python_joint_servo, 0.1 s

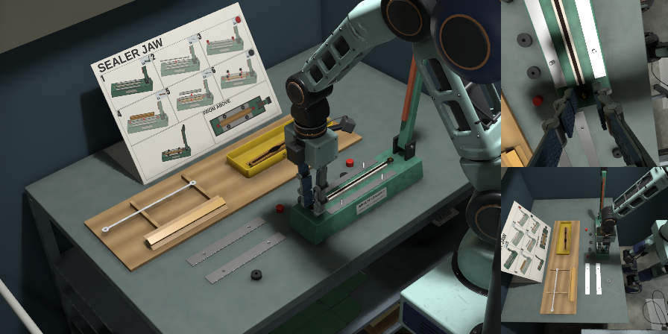R joints -24 22 -17 120 10 39 91, 431 69 79, 0 0 -100, -100 -1 0, 26. Torso joints 373. Base. Camera -523 875 1151, 65 -45 -61, -61 -79 -8
arm.servo_j([-0.421, 0.379, -0.290, 2.103, 0.172, 0.679, 1.580])
arm.gripper.move(0.026)
torso.move(0.373)
base.move(0.000, 0.000, 0.000)

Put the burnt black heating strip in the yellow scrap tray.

arm.gripper.move(0.007)
